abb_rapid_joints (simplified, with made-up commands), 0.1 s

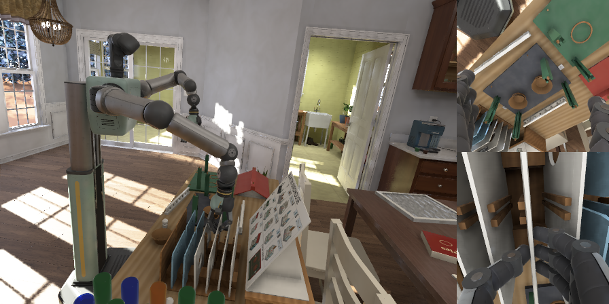R joints 91 47 -124 62 -64 18 -60, 569 -476 146, -7 2 -100, -97 22 7, 0, tips 0 -10 144, 23 8 146, 0 8 146, -23 8 146. L joints 117 42 -108 126 -70 12 25, 454 138 361, 9 -13 -99, 86 51 1, 126, tips 0 76 145, 23 -74 147, 0 -74 147, -23 -74 147. Torso joints 798. Base. Camera 461 -1363 709, 13 95 -27, 99 -11 9
T_ROB_R: MoveAbsJ [91.3,46.9,-124.1,61.8,-63.9,17.7,-59.5], v10, fine, tool0;
T_ROB_R: g_MoveTo 0.0;
T_ROB_R: Set_thumb [0.0,-9.9,144.2];
T_ROB_R: Set_index [23.0,7.8,146.3];
T_ROB_R: Set_middle [0.0,7.7,146.4];
T_ROB_R: Set_ring [-23.0,7.6,146.2];
T_ROB_L: MoveAbsJ [116.8,41.7,-107.9,125.5,-70.3,11.9,25.2], v10, fine, tool0;
T_ROB_L: g_MoveTo 126.1;
T_ROB_L: Set_thumb [0.0,75.7,144.9];
T_ROB_L: Set_index [23.0,-73.7,146.9];
T_ROB_L: Set_middle [0.0,-74.2,146.8];
T_ROB_L: Set_ring [-23.0,-73.7,147.0];
Set_torso [797.8];
Set_base [0.0,0.0,0.0];

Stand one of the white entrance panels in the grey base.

T_ROB_R: MoveAbsJ [91.6,47.0,-124.1,62.0,-64.2,17.7,-59.6], v20, fine, tool0;
T_ROB_R: g_MoveTo 0.3;
T_ROB_R: Set_thumb [0.0,14.8,130.3];
T_ROB_R: Set_index [23.0,-5.5,139.8];
T_ROB_R: Set_middle [0.0,-6.4,140.3];
T_ROB_R: Set_ring [-23.0,-5.6,140.4];
T_ROB_L: Set_thumb [0.0,75.7,145.2];
T_ROB_L: Set_index [23.0,-73.1,147.0];
T_ROB_L: Set_middle [0.0,-74.1,146.8];
T_ROB_L: Set_ring [-23.0,-73.2,147.1];
